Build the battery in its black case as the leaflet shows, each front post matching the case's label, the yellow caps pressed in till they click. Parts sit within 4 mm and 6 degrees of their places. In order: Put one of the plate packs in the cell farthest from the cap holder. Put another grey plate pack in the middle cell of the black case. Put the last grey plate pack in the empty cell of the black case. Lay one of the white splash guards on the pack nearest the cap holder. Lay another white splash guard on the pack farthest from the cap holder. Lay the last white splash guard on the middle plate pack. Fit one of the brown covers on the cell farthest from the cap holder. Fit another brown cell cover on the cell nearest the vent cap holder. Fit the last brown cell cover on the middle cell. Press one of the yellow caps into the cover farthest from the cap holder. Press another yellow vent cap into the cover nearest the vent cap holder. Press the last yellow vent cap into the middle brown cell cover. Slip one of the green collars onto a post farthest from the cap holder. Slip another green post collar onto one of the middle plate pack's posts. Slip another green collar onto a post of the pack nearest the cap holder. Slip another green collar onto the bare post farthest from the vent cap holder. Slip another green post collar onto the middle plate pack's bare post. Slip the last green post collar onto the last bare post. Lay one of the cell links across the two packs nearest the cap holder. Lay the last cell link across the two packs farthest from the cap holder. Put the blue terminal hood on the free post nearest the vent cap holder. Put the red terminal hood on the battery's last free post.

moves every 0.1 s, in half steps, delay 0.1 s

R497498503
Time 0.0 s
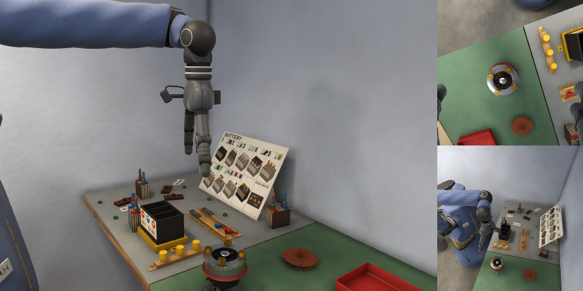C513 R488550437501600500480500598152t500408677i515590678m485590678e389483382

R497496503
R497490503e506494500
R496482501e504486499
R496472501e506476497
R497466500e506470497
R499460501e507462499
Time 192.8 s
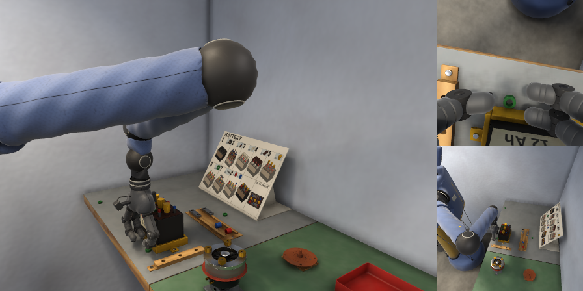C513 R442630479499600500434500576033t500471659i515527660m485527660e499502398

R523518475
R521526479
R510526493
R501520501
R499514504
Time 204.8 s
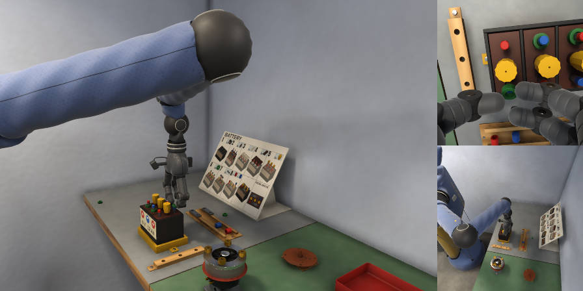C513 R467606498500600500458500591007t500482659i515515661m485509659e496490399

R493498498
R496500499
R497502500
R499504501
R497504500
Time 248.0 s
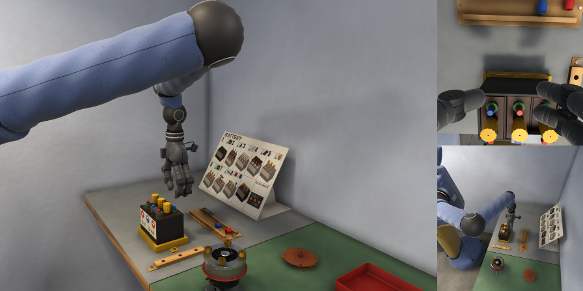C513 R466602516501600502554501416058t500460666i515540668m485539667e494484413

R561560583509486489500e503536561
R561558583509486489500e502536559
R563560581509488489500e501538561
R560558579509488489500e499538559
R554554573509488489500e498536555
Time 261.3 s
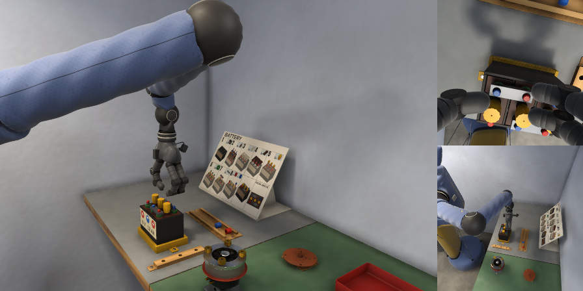C513 R457601512498600500568501427044t500466659i515532660m485532660e493483415

R507498502500522500500
R516498502499542499500i500495500e503508494
R525500503499562499500t500504498i500497499m500497499e504510493
R532500505499578499500t500501500i500499500m500499500e506516492
R537502503497586497500t500502498i500497499m500497499e509522492
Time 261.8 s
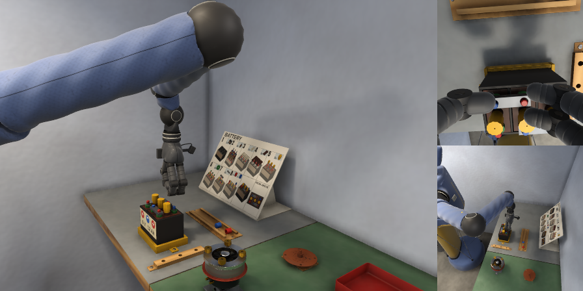C513 R461602513498600500538501408031t500473658i515527660m485527659e494484414

R537506503497590497500t500499501i500500501m500500501e507522493
R537508506499590499500e507522493
R537510506499588499500e509524494
R538512505499590496500e509526497
R537518503499590496500e509528497
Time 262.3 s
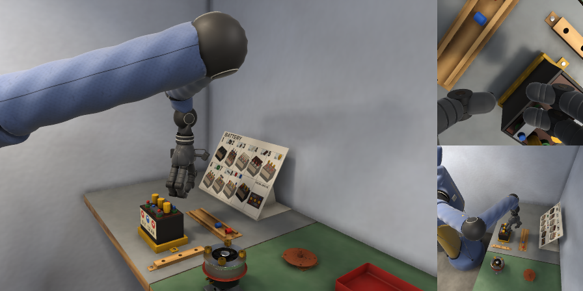C513 R472604514498600500460499409032t500472659i515527660m485526660e495489412

R537522503499590499500e509530497
R537524503499588499500e509530497
R537528503499588496500e504516504
R537530506499590496500e501506507
R537530506500590497500e503510506
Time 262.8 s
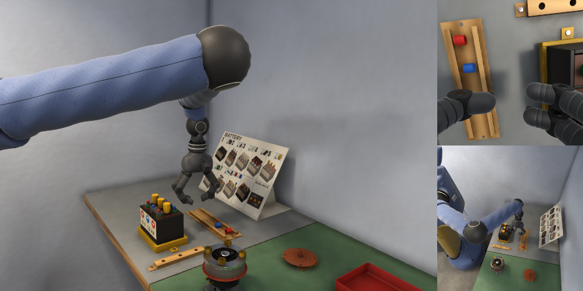C513 R483611515499600499406499466032t500472659i515527660m485526660e497495412

R538530505500590497500e507526502
R537530503500590497500e508536500
R537532503500588497500e508538503
R537530503500588497500e507534504
R534528503500582497500
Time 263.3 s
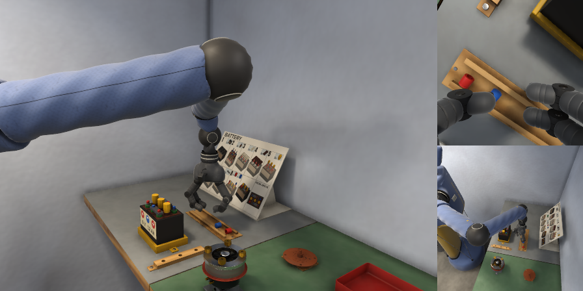C513 R493620517500600500411500546032t500472659i515527660m485526660e498500414

R528524503500572497500
R520516503501552499500
R510508502500534500500
R503502500500516500500
hold
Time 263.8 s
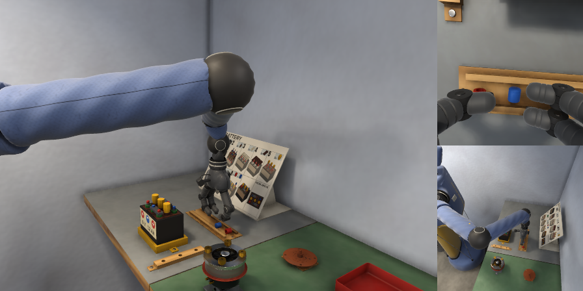C513 R499626517500600500444500583032t500472659i515527660m485526660e500506414

hold
hold
R493508507500502500500t500505500i500495500m500495500
R490518513500504500500
R491528511i500494500m500495500e501516518
R494532503501502499500t500503500i500494500m500495500e501514510
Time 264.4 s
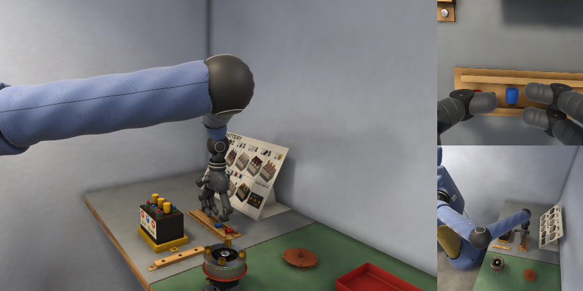C513 R499628519499600500445500584025t500476659i515524661m485523660e500508416

R496528499i500494500m500495500
R497522497t500503500i500494500m500495500
R497510500t500503500i500494500m500495500
R497502500t500504500i500494500m500495500
Rt500504500i500494500m500495500
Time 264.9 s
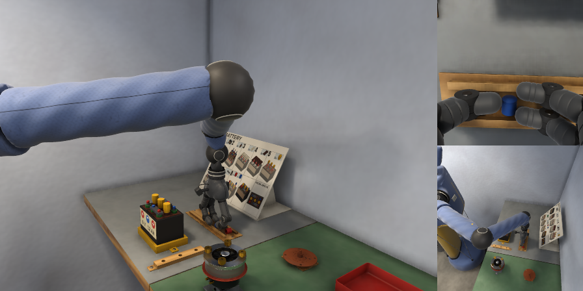C513 R498635519500600500446500584014t500480659i515515661m485516660e500510417

Rt500504500i500494500m500495500
Rt500500499i500499499m500499499
Rt500502498i500500499m500497498
Rt500503497i500499498m500496497
hold
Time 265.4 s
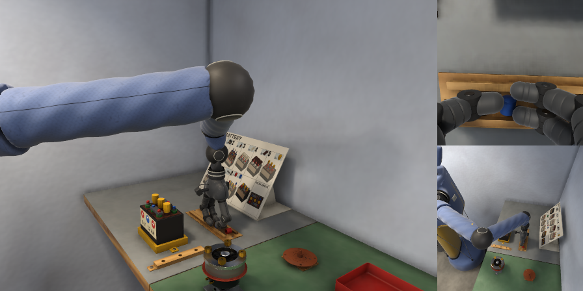C513 R498635519500600500446500584008t500481659i515510660m485514661e500510417

R497494500t500505498i500498499m500495498
R497490500t500504498
R497486500
R497484500i500499500m500494497
R497478500
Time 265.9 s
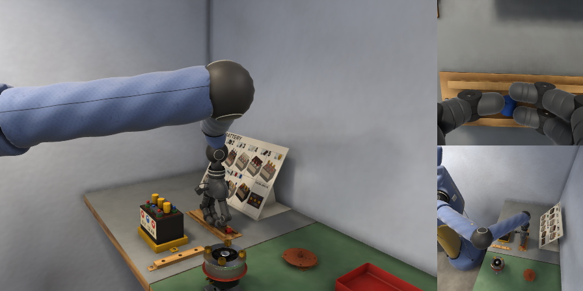C513 R498634520500600500446500584006t500482659i515508659m485515661e500510417

R497474500
R497470500
R497472500
R497482500
R497492500
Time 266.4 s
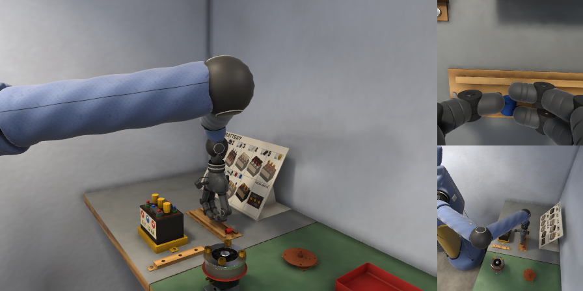C513 R498628519500600501446500584006t500482659i515507659m485515661e500507416

hold
hold
R486492505500504506500
R469486514500510514500
R442476526502520528500e501512507
R419468537504528541500e503520503
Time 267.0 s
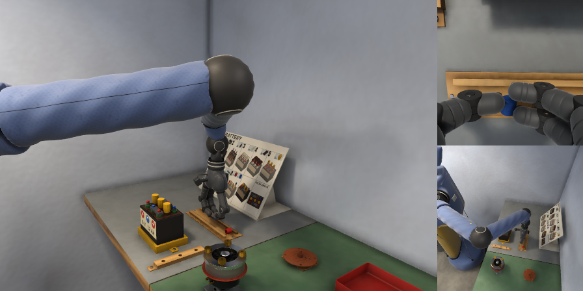C513 R495626521495600501449497586006t500482659i515507659m485515661e500508417

R400460547502532548500e504530504
R393460551499534554500e506544509
R390460554495536558500e504548516
R389462552492534561500t500503499m500493496
R389468552489532561500
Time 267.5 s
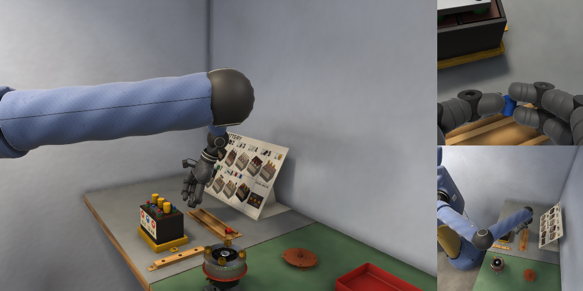C513 R470617533456590507480482596006t500482659i515507659m485515661e500515419

R390480551486530561500
R396510548484524558500
R405542543485520554500e494612525
R422568534488516542500e493610524
R445576523491512531500e488596517
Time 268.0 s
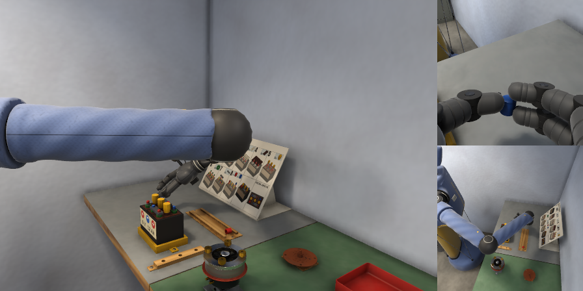C513 R443616545421560512510493599006t500482659i515507659m485514661e500537425

R466562514496508518500e490568510
R482540507498506510500
R490524501
R494520500
R497516500
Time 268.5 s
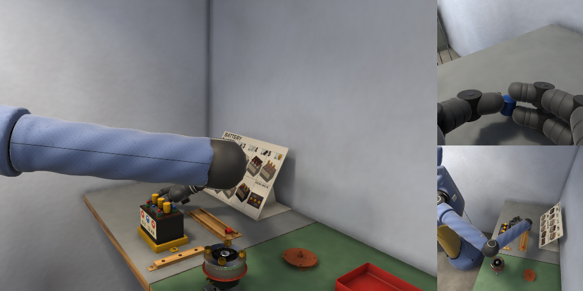C513 R435630549413547514516500599006t500482659i515507659m485514661e499552427

R499512499
R499506499
R497504500
hold
hold
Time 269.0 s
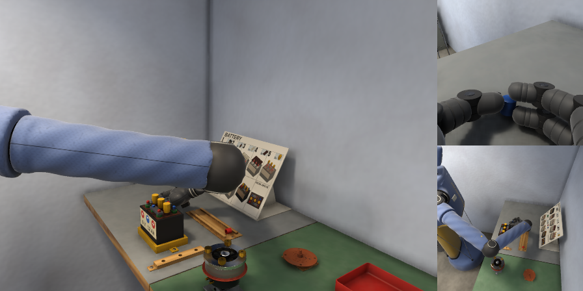C513 R434633549413547515517500599006t500482659i515507659m485514661e498553428

hold
R499500499
R499502499
hold
hold
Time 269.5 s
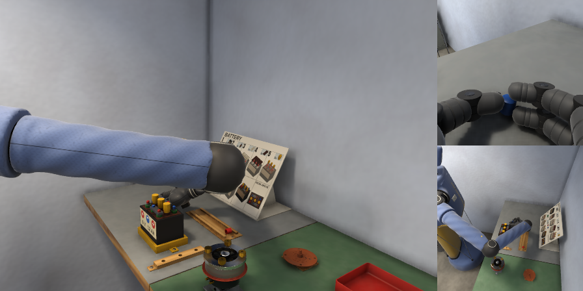C513 R435634549413547515517500599006t500482660i515507659m485514660e498554428

hold
R497500500
hold
R497500500
hold
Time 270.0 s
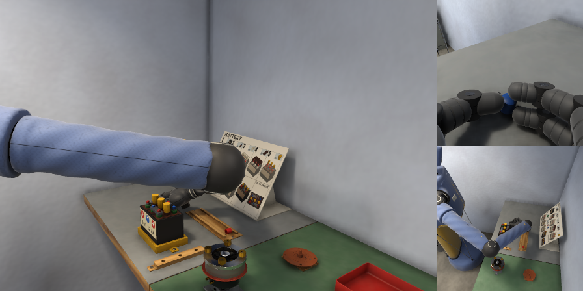C513 R435634549413547515517500599006t500482660i515507659m485514660e498554428

hold
Rt500502499m500497499
Rt500501500m500499500
Rt500498500i500502500m500502500
Rt500497500i500503500m500503500
Rt500495500i500505500m500505500
Rt500493499i500512500m500510500
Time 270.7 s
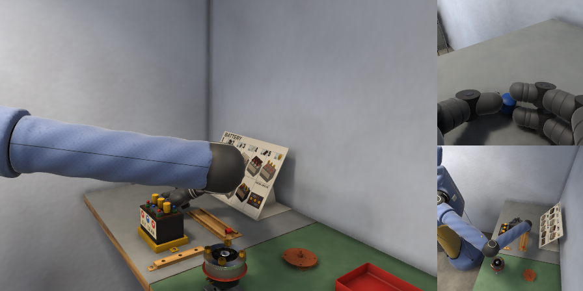C513 R435634549413547515517500599010t500480660i515509659m485514660e498554428

Rt500489500i500518501m500518500
Rt500492500i500516501m500518500
Rt500496500i500510501m500515501
Rt500500499m500510501
hold
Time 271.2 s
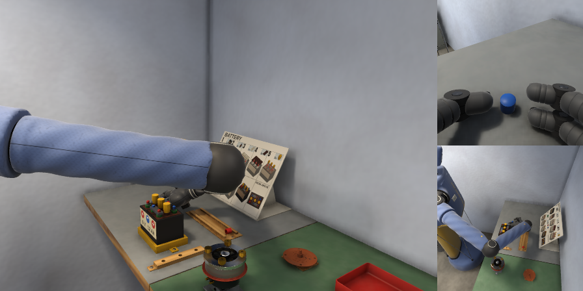C513 R435634549413547515517500599038t500469659i515527660m485532659e498554428

hold
Rm500502502
Rm500500502
Rm500499502
Rm500498502
R499496499m500497501
R503488497m500497501
R513476496m500496501
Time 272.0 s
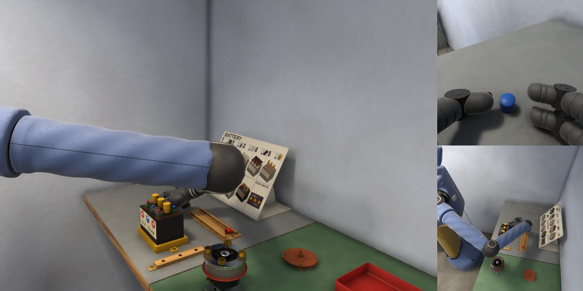C513 R435634549413547515517500599037t500470658i515528660m485532661e498553427

R523462495m500497500
R524460496
R518468496m500499499
R510480499m500499499
hold
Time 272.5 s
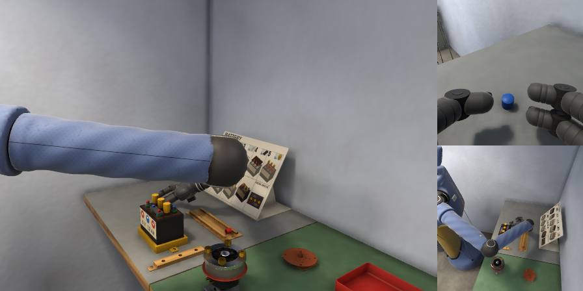C513 R441626548413547515517500599036t500470658i515528660m485529661e499549426

hold
hold
hold
R497492500
R497486500500498497500
R494480500500498486500
